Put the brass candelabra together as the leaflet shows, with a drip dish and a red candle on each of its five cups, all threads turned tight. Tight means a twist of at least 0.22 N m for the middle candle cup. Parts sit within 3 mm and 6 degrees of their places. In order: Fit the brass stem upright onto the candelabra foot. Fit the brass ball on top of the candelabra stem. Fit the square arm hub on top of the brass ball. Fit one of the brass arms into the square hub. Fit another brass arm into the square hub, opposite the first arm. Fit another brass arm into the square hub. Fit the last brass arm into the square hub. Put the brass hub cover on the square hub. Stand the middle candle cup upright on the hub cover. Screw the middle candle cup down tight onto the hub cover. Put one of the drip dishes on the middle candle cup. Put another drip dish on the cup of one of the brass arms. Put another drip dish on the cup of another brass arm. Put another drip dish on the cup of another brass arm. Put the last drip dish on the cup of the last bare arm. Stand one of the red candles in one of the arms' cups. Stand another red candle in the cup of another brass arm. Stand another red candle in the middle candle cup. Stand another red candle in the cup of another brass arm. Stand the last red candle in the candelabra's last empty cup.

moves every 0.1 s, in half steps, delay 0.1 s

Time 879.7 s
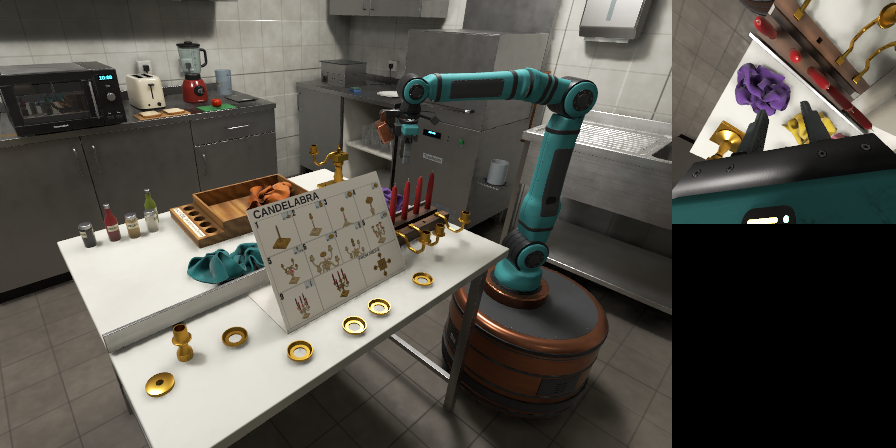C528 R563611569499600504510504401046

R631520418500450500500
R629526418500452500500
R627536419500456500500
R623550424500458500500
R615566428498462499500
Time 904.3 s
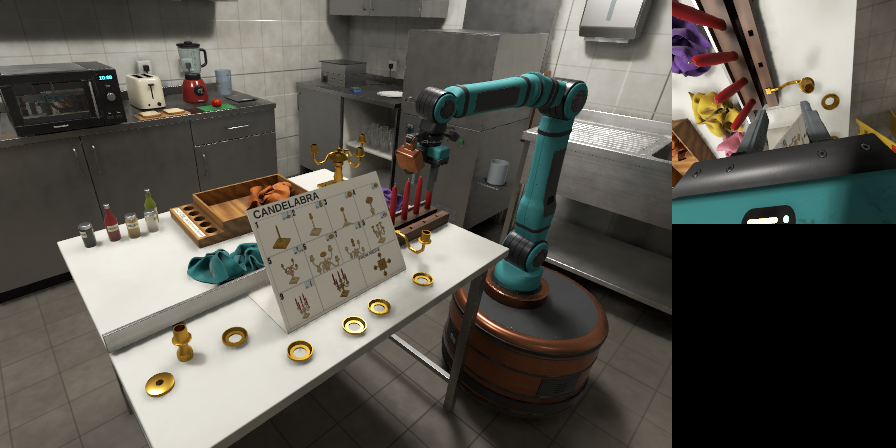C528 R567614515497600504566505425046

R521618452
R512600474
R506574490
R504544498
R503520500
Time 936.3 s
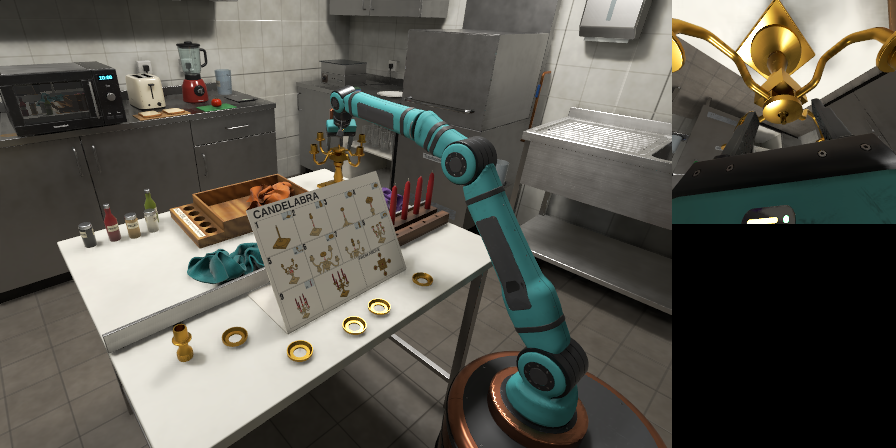C528 R505624641493591540401500483074

R501466484
R496442473500496500500
R489426458498494500500
R480420429498490500500
R468426400496488499500
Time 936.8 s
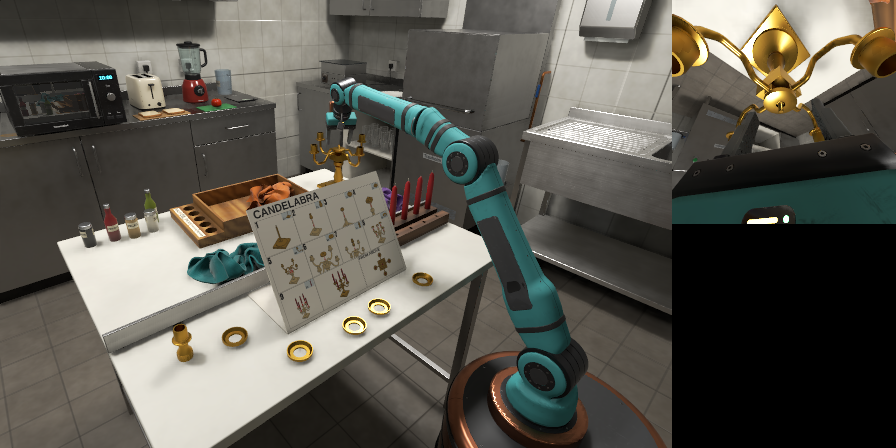C528 R504615636492592539402500481074

R458438373496484499500
R450454358494480499500
R448466351494478499500
R447476346494476498500
R446484345492476498500
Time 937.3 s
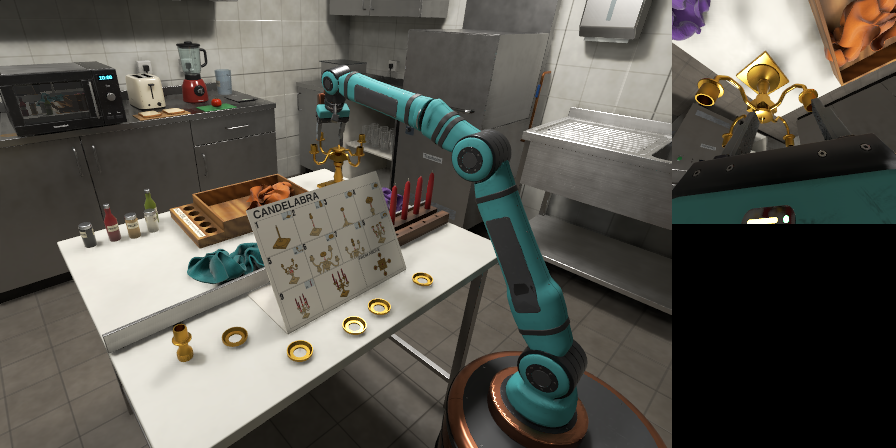C528 R494604609488593535405500468074

R445490343492474497500
R446496343493472497500
R446500343493470497472
R447502345493470496500
R446504345490468497500
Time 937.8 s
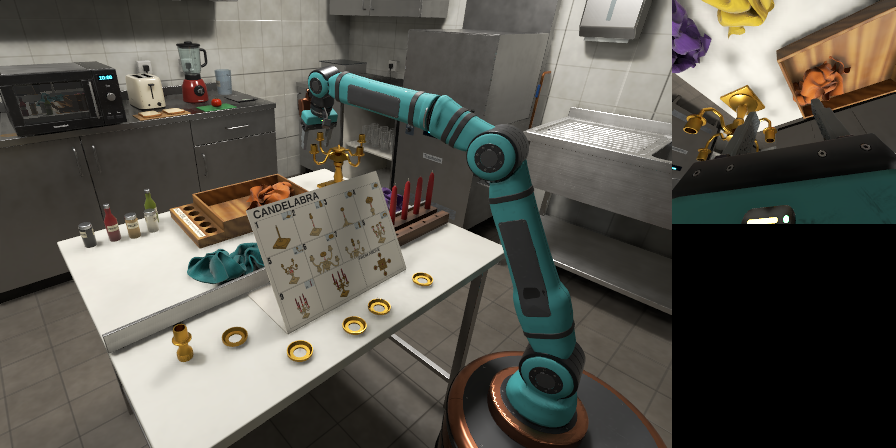C528 R483603576484595528413501450062

R447506344490468497500
R448506345491466496500
R448510345492466494500
R446512345492464494500
R447514344493464493500
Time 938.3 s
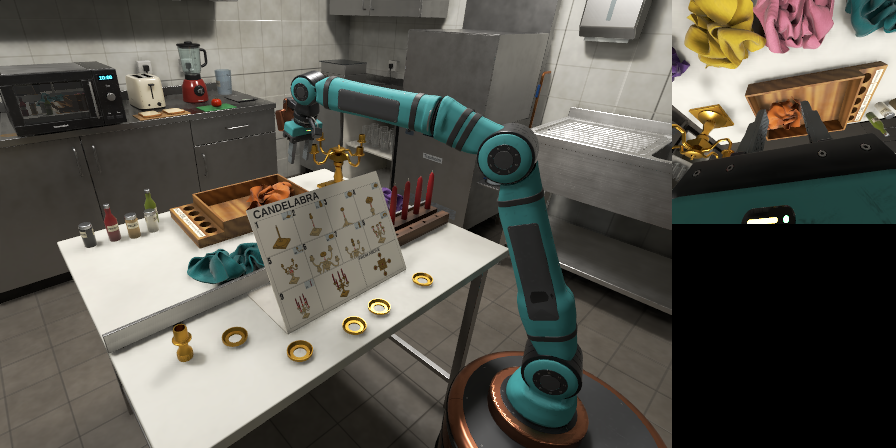C528 R471605544482597519428501431046

R448512346493464493500
R448514345492464494500
R449516346492464493500
R449518347493464493500
R450518347495466492500
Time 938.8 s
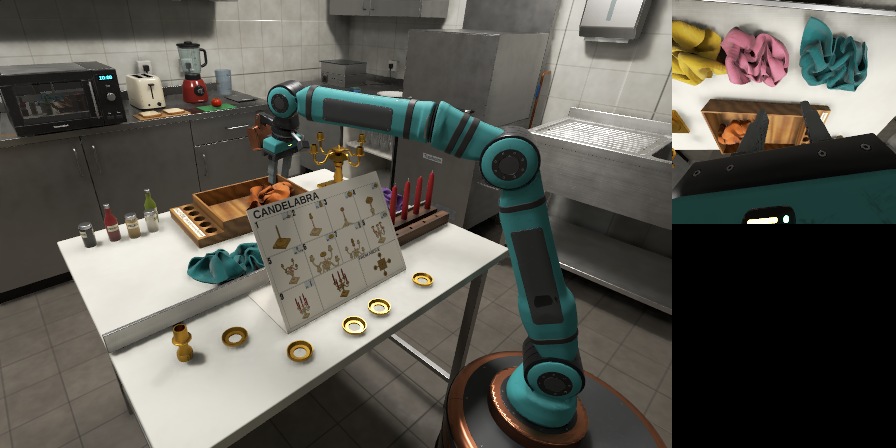C528 R460608511484598510448500414046

R450518347495466491500
R449520349496466491500
R450522349494466492500
R451522350495466491500
R450522348496468493500
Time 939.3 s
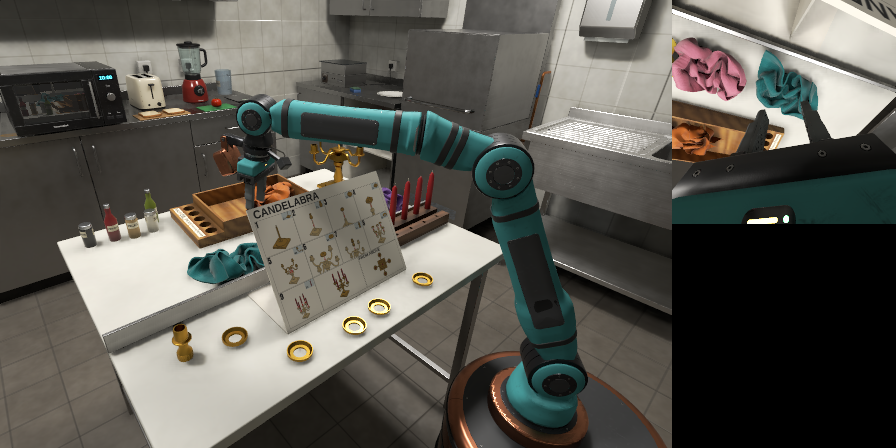C528 R449613479489599504471501404046

R450524350496468493500
R448528350498470492500
R450530352499472492500
R451532351499474494500
R451534354497474494500
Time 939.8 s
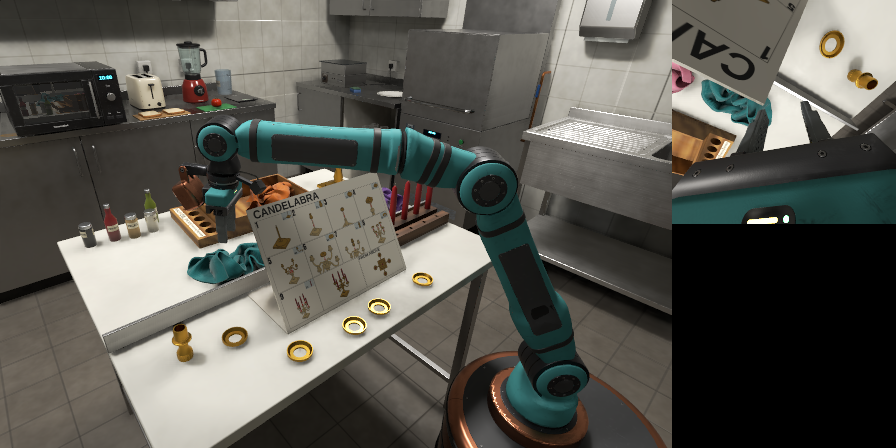C528 R438619447494600501493501400046

R453538354498476494500
R453546356498478494500
R454554359498480496500
R457560369498482496500
R465570391500486496500
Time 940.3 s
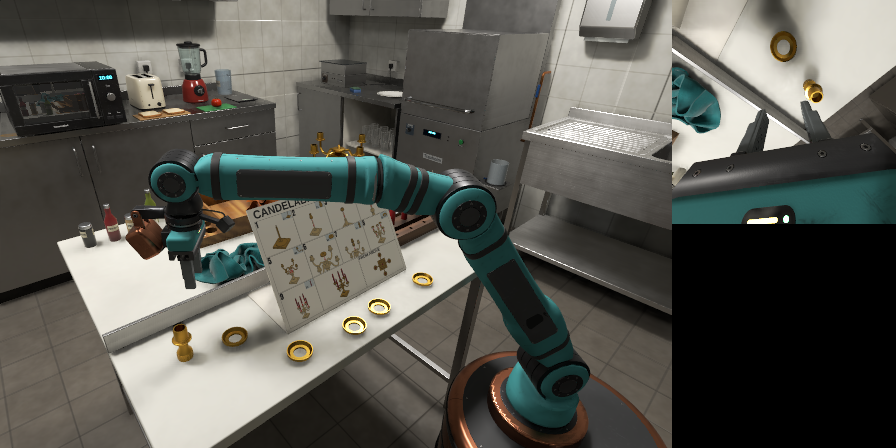C528 R427629417498600500510500401046

R475570419500490498500
R486560452500494500500
R495542477498496500500
hold
hold
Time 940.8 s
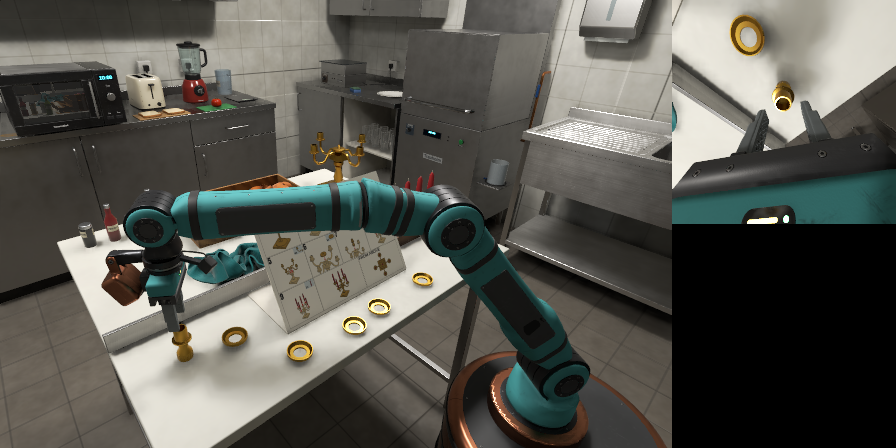C528 R422642403500600500517500401046

hold
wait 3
R503496505
R505496505
R505496505
hold
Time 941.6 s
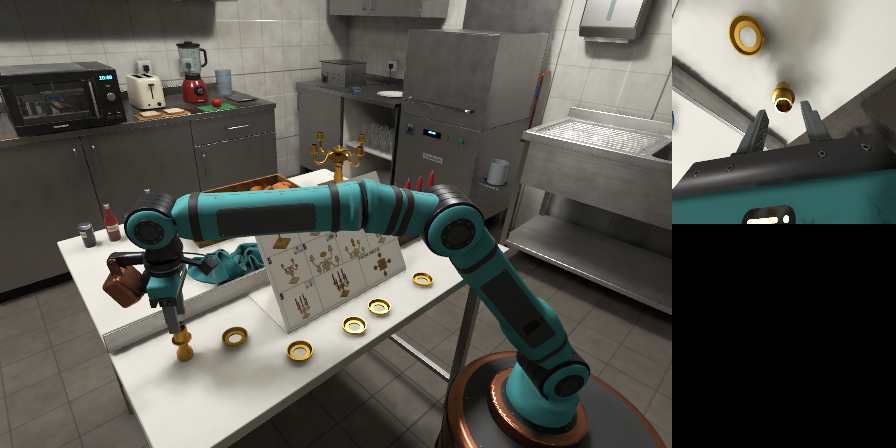C528 R423643403500600500517500401046

hold
hold
R502508500
R502522500
R502536500
R504542501
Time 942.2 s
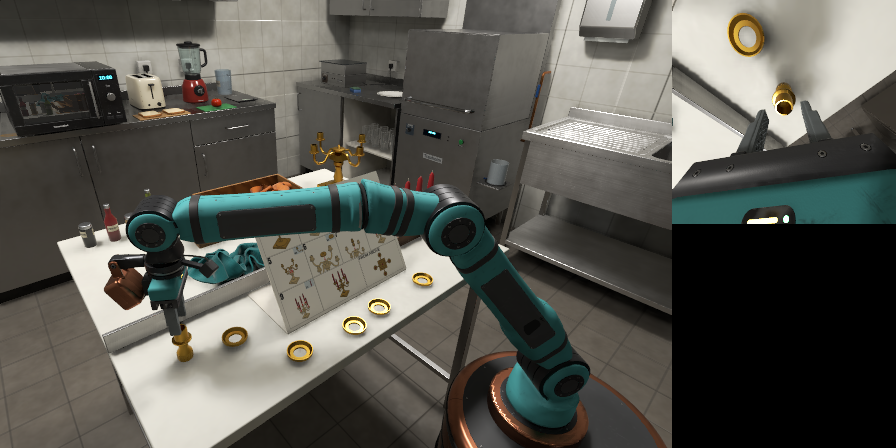C528 R423645404500600500517500401046

R504540501
R504532501
R502520500
hold
hold
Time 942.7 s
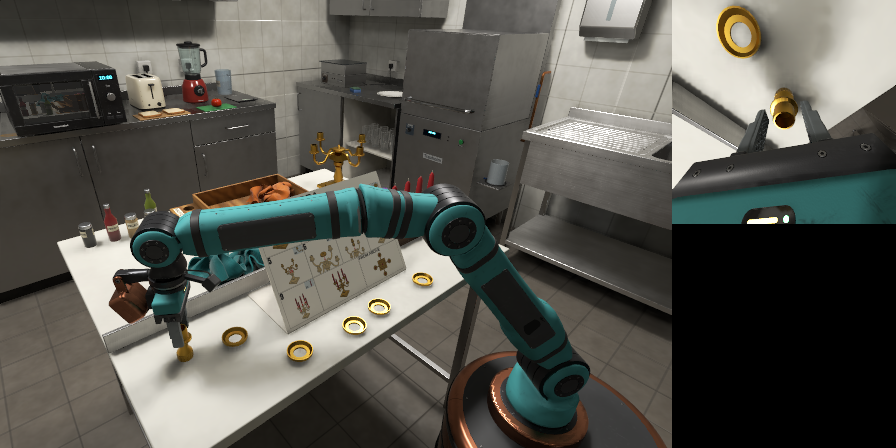C528 R423653404500600500517500401046

hold
R504496501500500500460
R504496501500500500460
R502496500500500500460
R502496500500500500473
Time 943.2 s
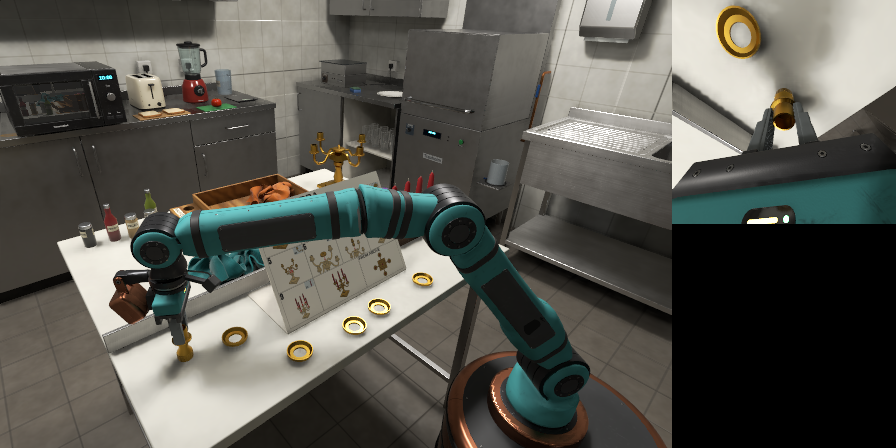C528 R423653404500600500517500401027

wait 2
R502490500
R502480500
R504462501
R504448501
R502440500
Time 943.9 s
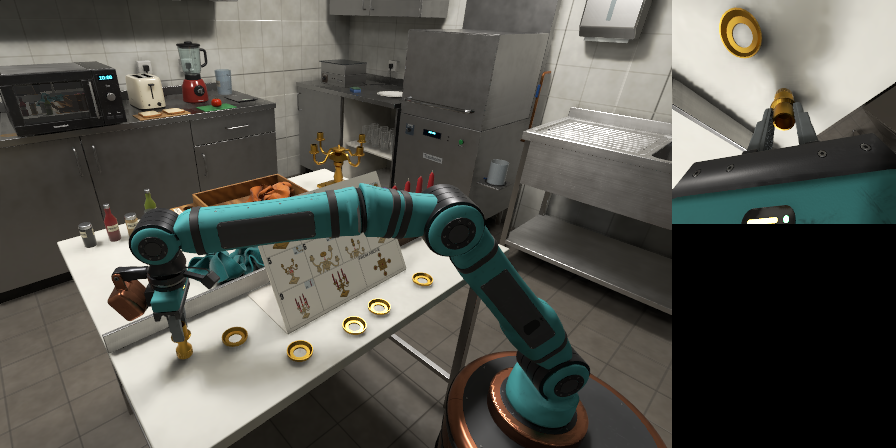C528 R423650404500600500517500401027

R502446500
R502460500
hold
hold
hold
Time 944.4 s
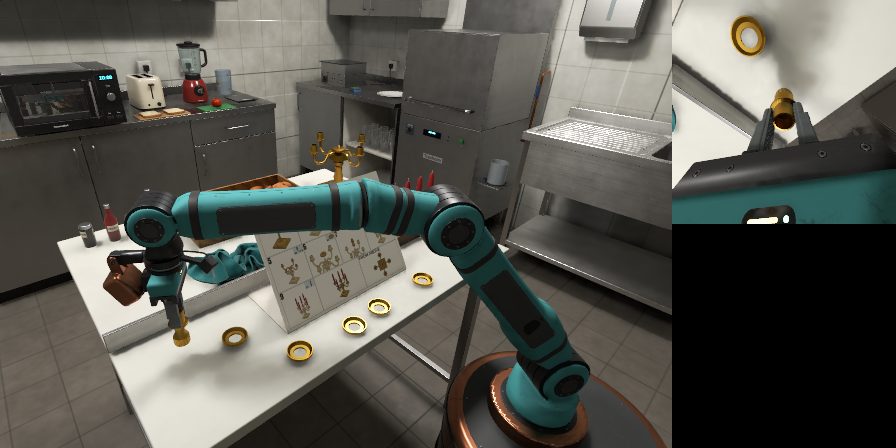C528 R423642404500600500517500401027

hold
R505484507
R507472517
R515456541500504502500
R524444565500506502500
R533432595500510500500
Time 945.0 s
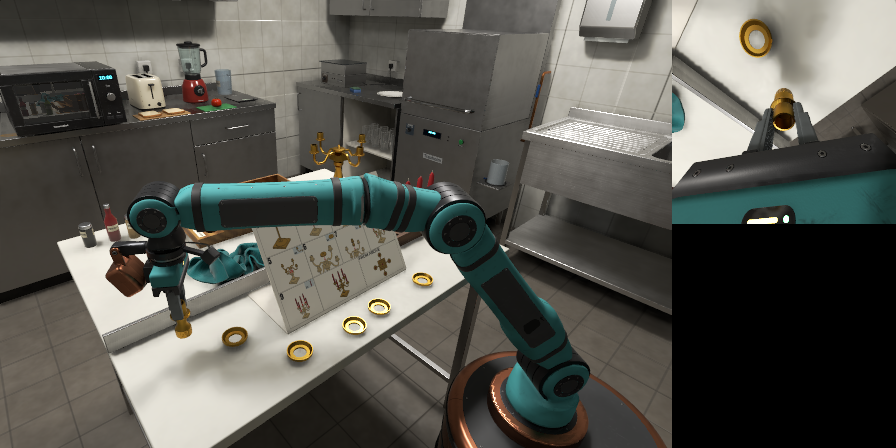C528 R424638408500600500516500401027

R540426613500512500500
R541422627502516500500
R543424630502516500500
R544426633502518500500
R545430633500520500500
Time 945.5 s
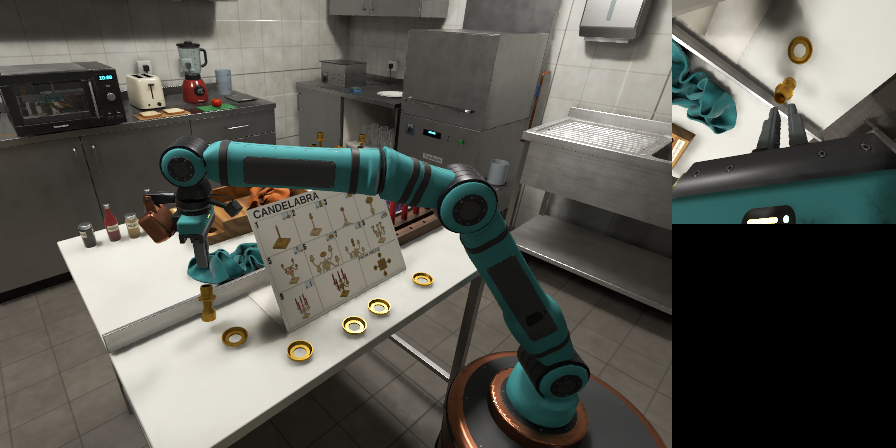C528 R432623432499600500506500400001

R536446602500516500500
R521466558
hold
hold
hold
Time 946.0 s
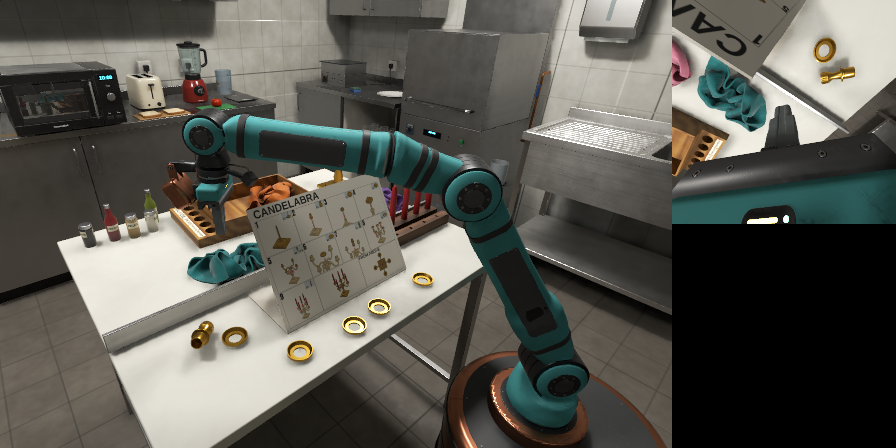C528 R436615448500600500497500400000

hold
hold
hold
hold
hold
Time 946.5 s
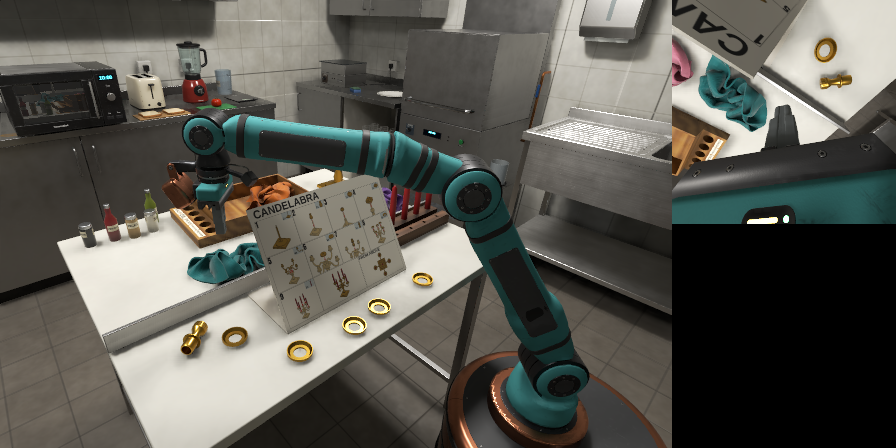C528 R436615448500600500497500400000

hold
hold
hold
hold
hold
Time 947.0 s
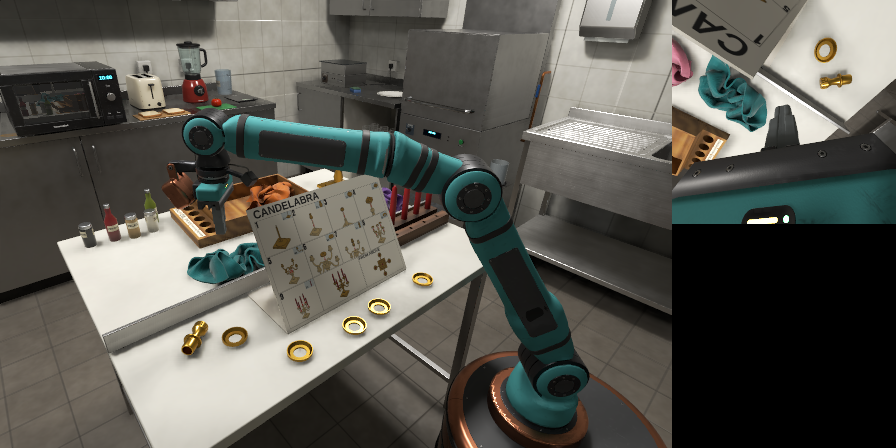C528 R436615448500600500497500400000

R500502492500504502500
R497510480500508504500
R491524458500520510500
R485536439501534516540
R480550419506556526540
R476556408510572531540
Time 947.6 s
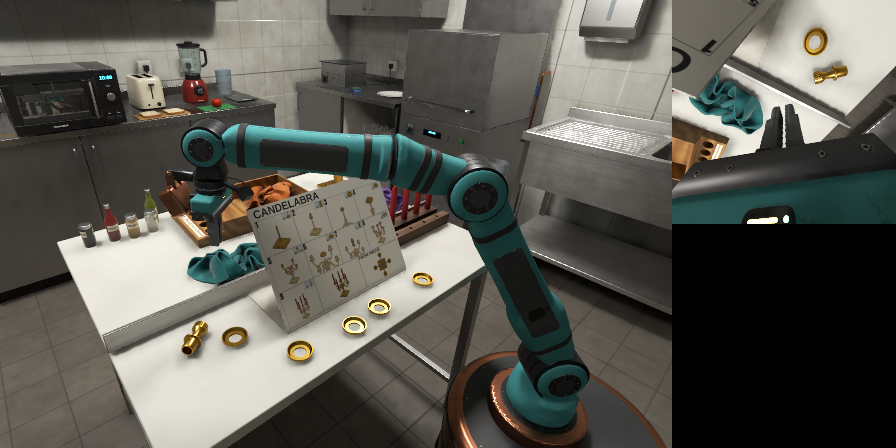C528 R434620440494600501484500401017

R474558407516584535500
R474556412519588536500
R478554417524588535500
R480552422528588532500
R482554425531588526500
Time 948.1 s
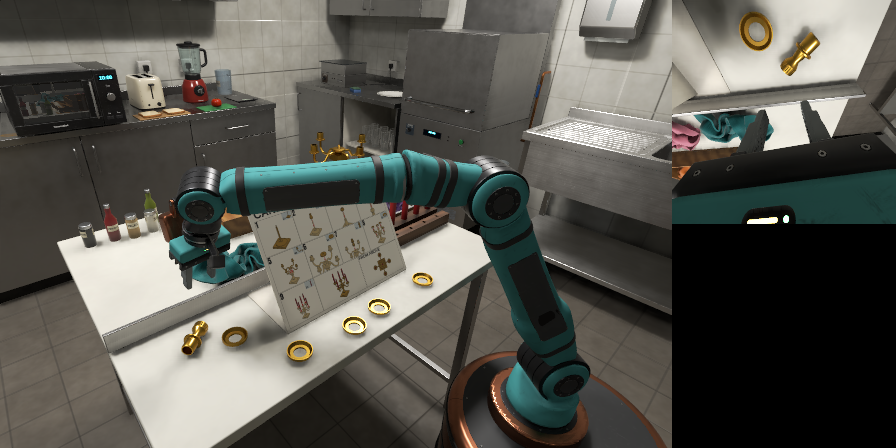C528 R429632422477594524430501429046

R485556426534588522500
R488562422538588516500
R489568419538586513500
R491574427533574507500
R495574444526558503500
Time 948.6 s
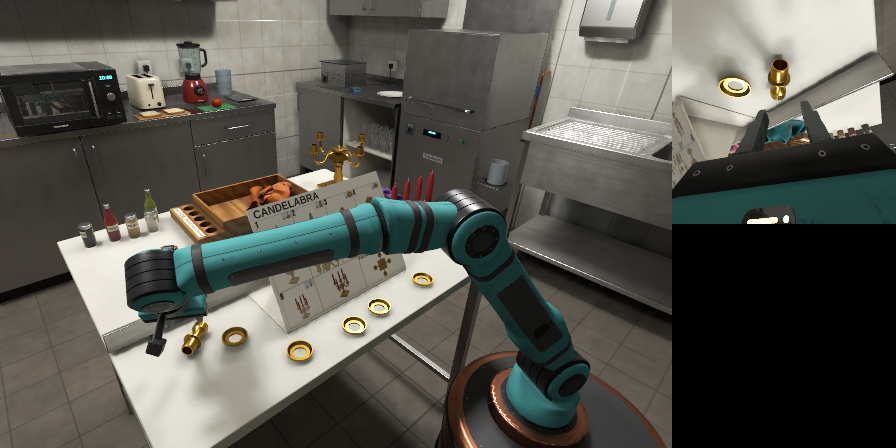C528 R425646405491581558401500485046

R501558470518538500500
R502540490
R504520500504508498500
hold
R502500502500502500500
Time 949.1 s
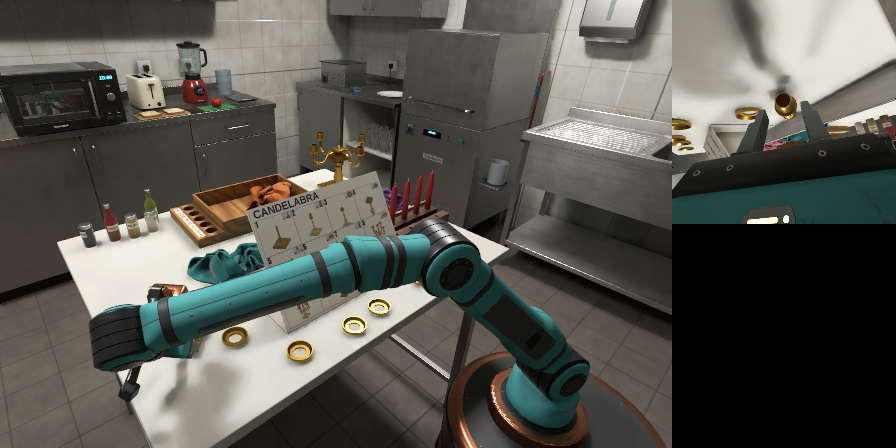C528 R425656400504575566400500507046

hold
R502498500
hold
R504500504
R503508512498498500500
R504518522
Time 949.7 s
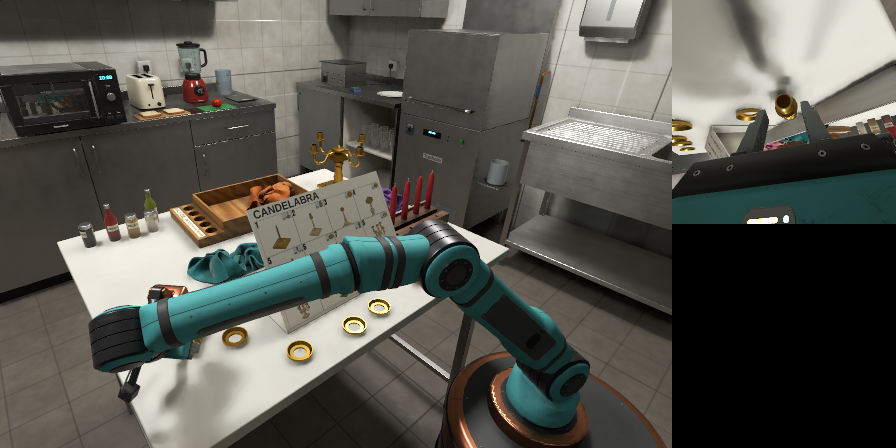C528 R425657400505575566400500508046

R504528530
R504530530498500500500
R504526528
R503518520
R503508512
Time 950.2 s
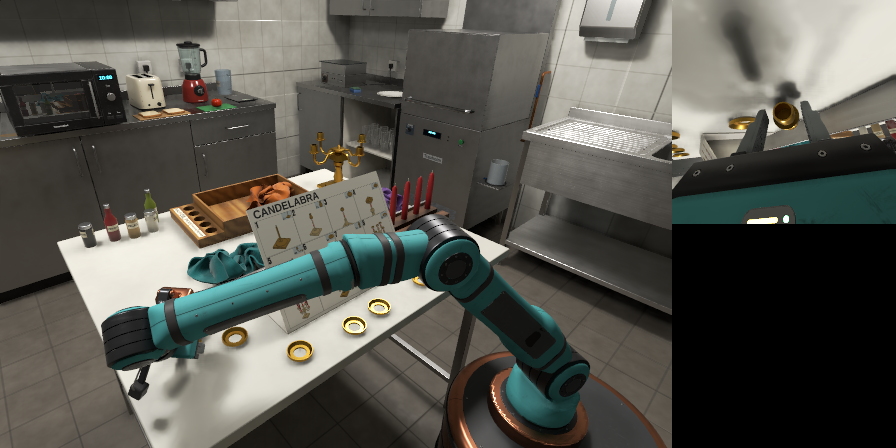C528 R425663406505576565400500507046

hold
hold
R504498500500500500460
R504498500500500500460
R504496500500500500466
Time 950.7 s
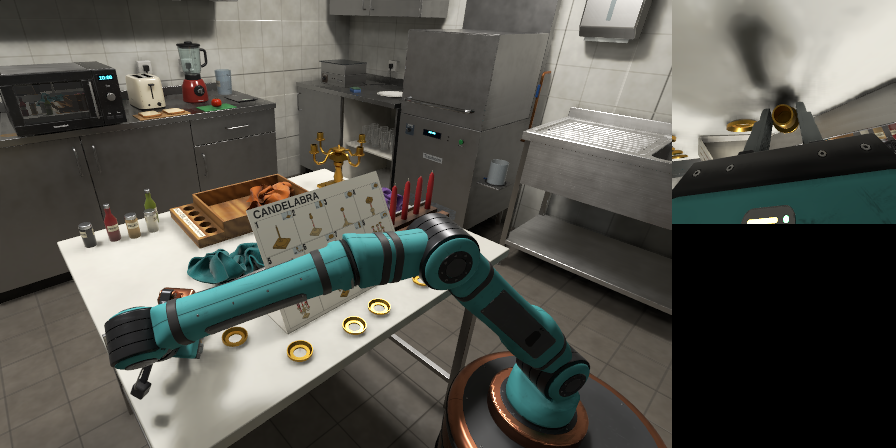C528 R425664407505576565400500507028

hold
R502494500
R502484500
R502472500
R502454502
R502444502
R502444500
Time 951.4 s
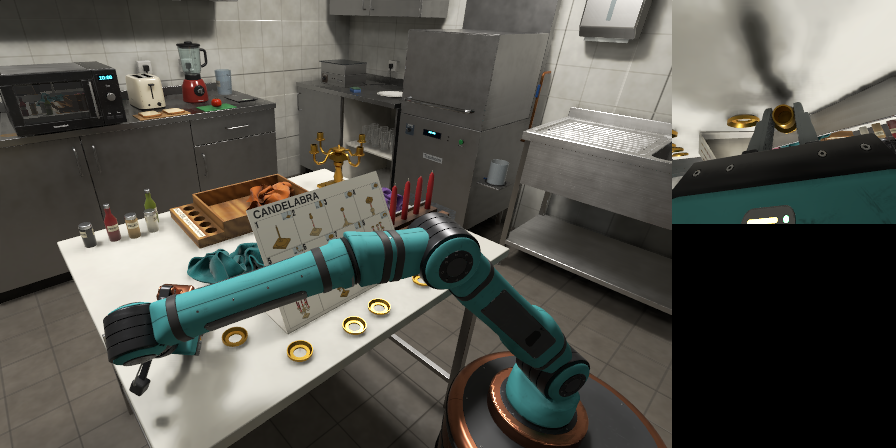C528 R425661407505576565400500507028

R504452500
hold
R502482500
hold
hold
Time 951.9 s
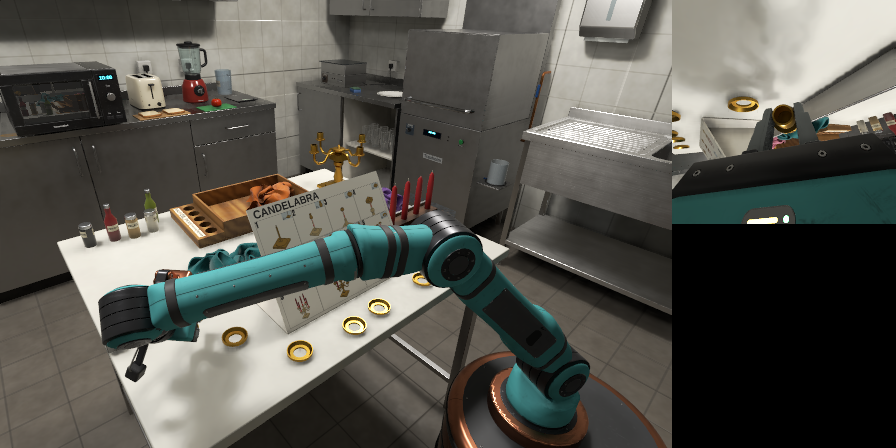C528 R425653407505576565400500507028

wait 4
R504496500
hold
hold
R502484506
R503472516
R503454542500504500500
R503440570500506500500
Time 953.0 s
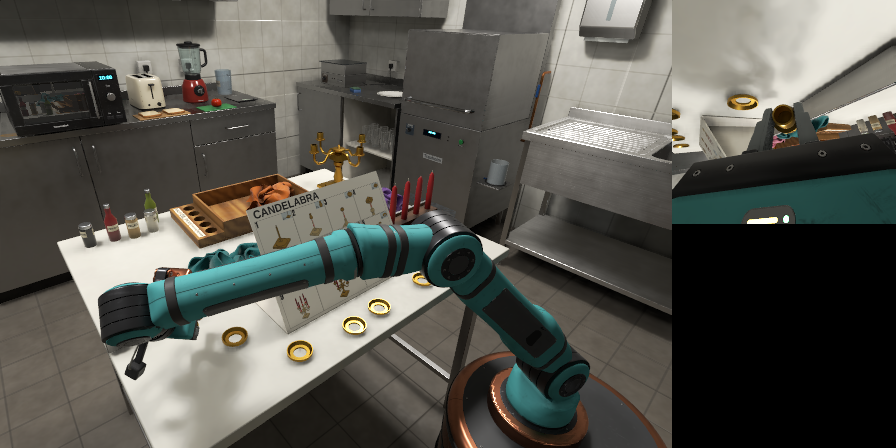C528 R425651408505576565400500507028

R502430602500510502500
R503424626502512502500
R506424638502516500500
R507428644502518500500
R513428644502520500500
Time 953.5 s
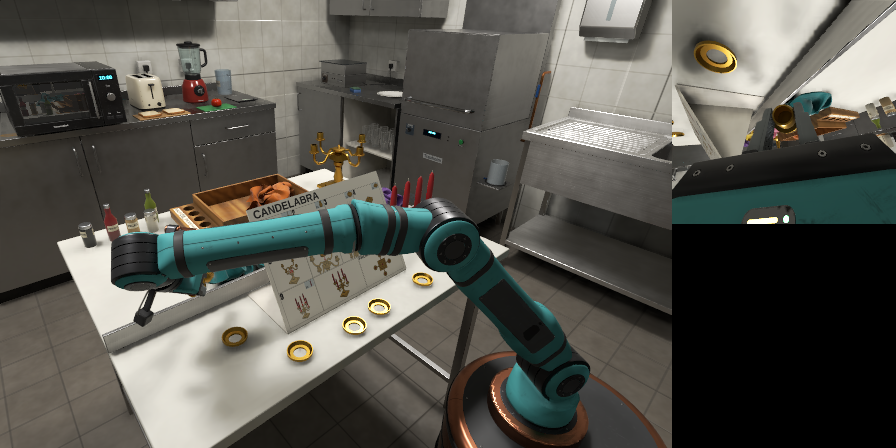C528 R425638428509576564401500514028

R521428643502520500500
R531426641502520500500
R541428638502522500500
R553426637502522501500
R563428632501522502500
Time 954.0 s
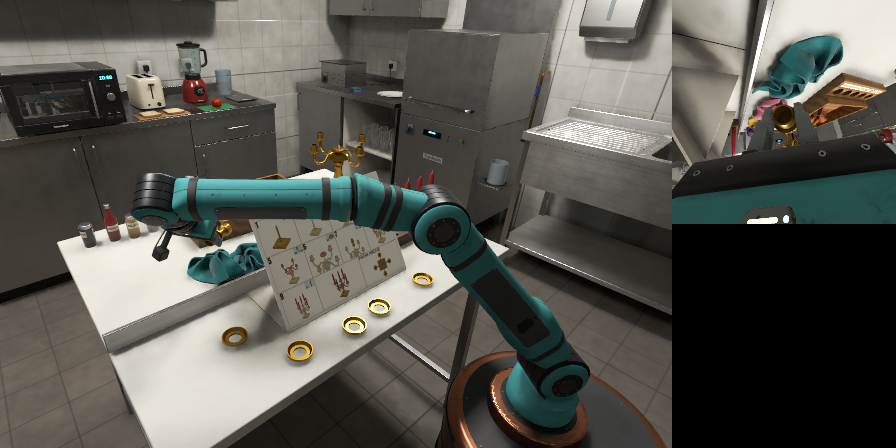C528 R429624459519576562404500529028

R575428627500520500500
R582430623502520499500
R588430620502518499500
R588430614502516499500
R583436604500512500500
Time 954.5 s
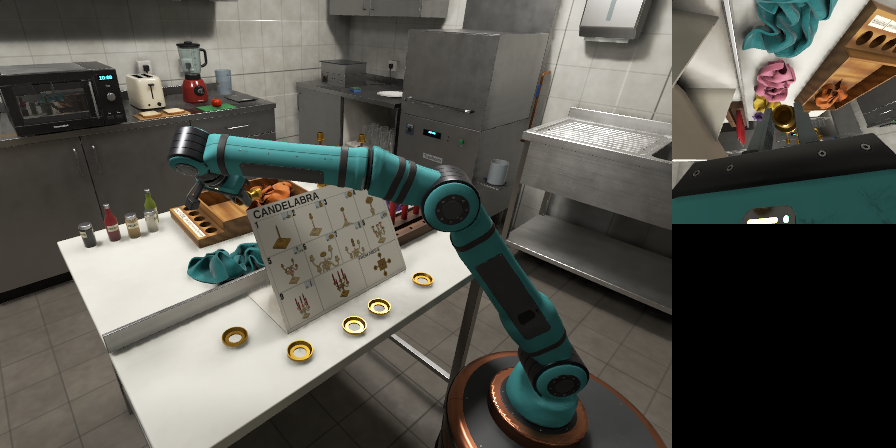C528 R444610486528576559410500543028

R574444593502510499500
R555456570
R539468547502504499500
R521482525
hold
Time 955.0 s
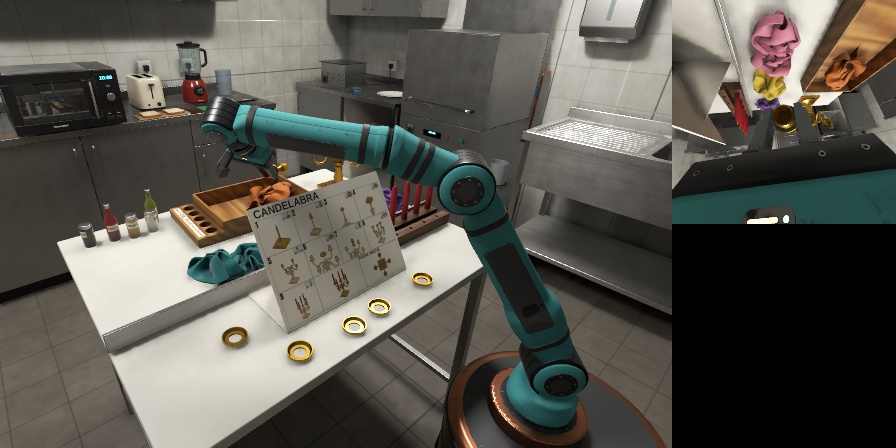C528 R458600504532576557413500549028

hold
hold
hold
R504496500 B499496500
B498489500
B496480500
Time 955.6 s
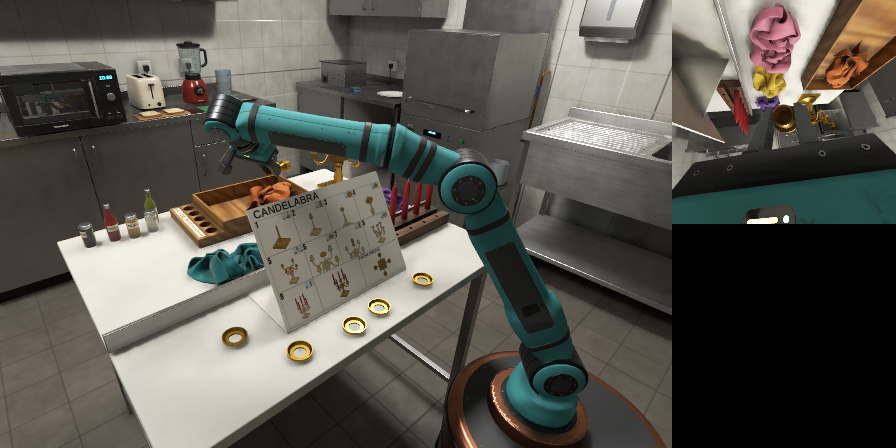C528 R459599505532576557413500549028

B494472500
B492465500
B491458500
B490451500
B489446500
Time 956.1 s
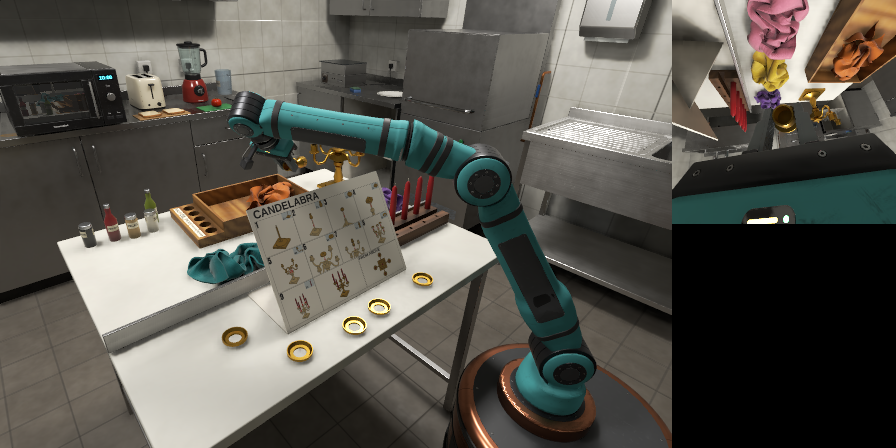C528 R472599516532576557413500549028

B487441500
B486437500
B486433500
B486431500
B485430500
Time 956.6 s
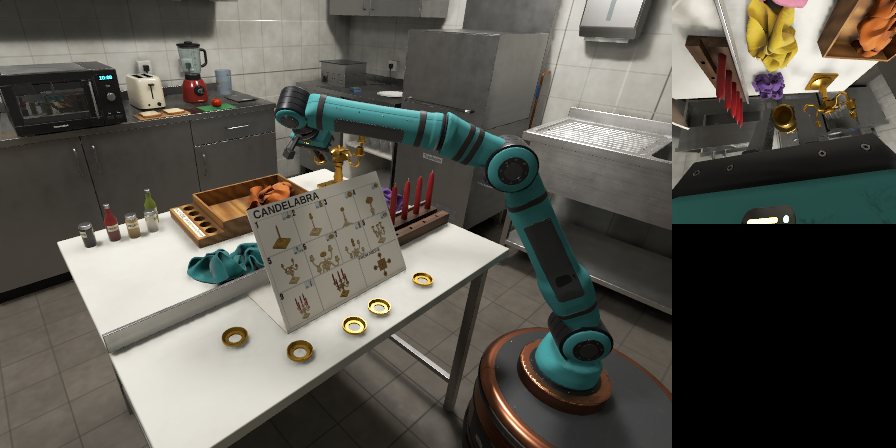C528 R497599538532576557413500549028

B485430500
B485431500
B486433500
B486436500
B487439500
